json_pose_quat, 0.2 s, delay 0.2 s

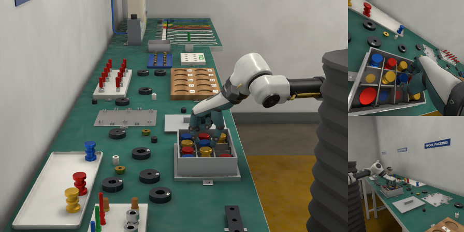R 309 -335 52, 3 -2 -100, 71 -71 4, 14, tips 14 27 124, 15 68 125, 7 45 63, -10 43 56, -22 42 51. Base. Camera 828 706 551, -36 -87 -35, -92 39 0
{"arm": {"position": [0.309, -0.335, 0.052], "rotation": [0.015, 0.924, 0.382, 0.009], "gripper": 0.014, "thumb": [0.014, 0.027, 0.124], "index": [0.015, 0.068, 0.125], "middle": [0.007, 0.045, 0.063], "ring": [-0.010, 0.043, 0.056], "little": [-0.022, 0.042, 0.051]}, "base": [0.000, 0.000, 0.000]}

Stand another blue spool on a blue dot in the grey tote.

{"arm": {"gripper": 0.017, "thumb": [0.014, 0.025, 0.124], "index": [0.015, 0.070, 0.125], "middle": [0.007, 0.044, 0.063], "ring": [-0.011, 0.043, 0.055], "little": [-0.021, 0.041, 0.051]}}
